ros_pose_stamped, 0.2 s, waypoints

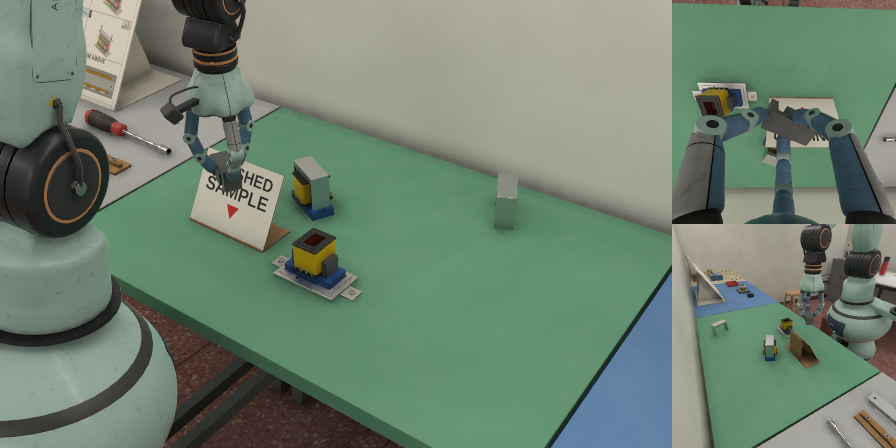R 285 89 163, -1 2 -100, 36 93 1, 33, tips 0 -30 146, 18 10 149, -20 11 150. Base. Camera -324 -771 757, 57 60 -56, 71 -70 -2
pose: {position: {x: 0.2851, y: 0.0889, z: 0.1631}, orientation: {x: -0.182, y: -0.983, z: -0.007, w: 0.004}}
gripper: {position: 0.0332}
thumb: {thumb_x: 0.0000, thumb_y: -0.0297, thumb_z: 0.1461}
index: {index_x: 0.0185, index_y: 0.0100, index_z: 0.1490}
middle: {middle_x: -0.0204, middle_y: 0.0109, middle_z: 0.1495}
base: {forward: 0.0000, left: 0.0000, turn_left: 0.000}

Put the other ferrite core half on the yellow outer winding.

pose: {position: {x: 0.2994, y: 0.0446, z: 0.1671}, orientation: {x: -0.108, y: -0.994, z: -0.003, w: 0.004}}
gripper: {position: 0.0182}
thumb: {thumb_x: 0.0000, thumb_y: -0.0253, thumb_z: 0.1448}
index: {index_x: 0.0102, index_y: 0.0062, index_z: 0.1458}
middle: {middle_x: -0.0131, middle_y: 0.0084, middle_z: 0.1471}
